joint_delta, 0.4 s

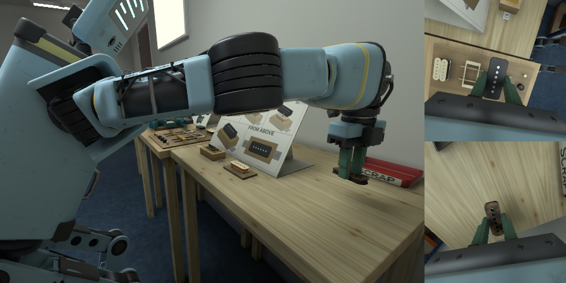R joints -35 114 60 62 101 -88 107, 526 -613 77, 0 -2 -100, 92 -40 1, 27. L joints 135 31 -96 91 -68 80 -41, 538 100 120, -4 -25 -97, -99 16 0, 35. Torso joints 354. Base. Camera 4 -733 285, 62 74 -28, 76 -65 -3

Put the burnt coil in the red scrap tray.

R497502500495502500497473 L500498500497500501500465 B518454538
